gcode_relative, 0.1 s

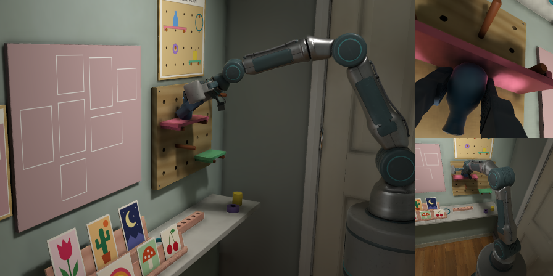R 689 343 424, 70 31 -64, -41 91 0, 47. Base. Camera -457 1544 665, 63 -75 -19, -76 -65 2

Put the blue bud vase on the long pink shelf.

G91 G1 X0.0 Y0.0 Z0.0 A0.0 B0.0 C0.0 S62.1
